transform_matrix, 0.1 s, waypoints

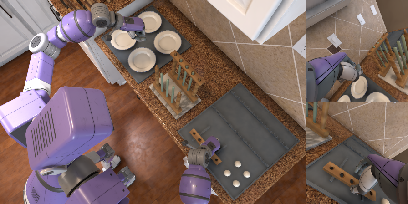R 524 -310 57, 0 -1 -100, 100 -9 0, 40, tips 15 19 124, 24 75 125, 6 75 125, -10 40 66. L 605 237 303, 17 -9 -98, -85 49 -19, 0, tips 35 -65 102, 21 -42 63, 6 -40 64, -10 -38 59. Base. Camera 273 -269 1118, 19 27 -94, 74 -67 -5
right matrix: 0.091 0.996 -0.001 0.524 0.996 -0.091 -0.006 -0.310 -0.006 0.000 -1.000 0.057; gripper: 0.040; thumb: 0.015 0.019 0.124; index: 0.024 0.075 0.125; middle: 0.006 0.075 0.125; ring: -0.010 0.040 0.066
left matrix: -0.498 -0.851 0.167 0.605 -0.867 0.489 -0.094 0.237 -0.002 -0.192 -0.981 0.303; gripper: 0.000; thumb: 0.035 -0.065 0.102; index: 0.021 -0.042 0.063; middle: 0.006 -0.040 0.064; ring: -0.010 -0.038 0.059
base: 0.000 0.000 0.000

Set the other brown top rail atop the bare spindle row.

right matrix: 0.092 0.996 -0.001 0.524 0.996 -0.092 -0.006 -0.310 -0.006 -0.001 -1.000 0.055; thumb: 0.015 0.020 0.124; ring: -0.010 0.041 0.065
left thumb: 0.034 -0.066 0.101; index: 0.021 -0.043 0.064; ring: -0.010 -0.037 0.059
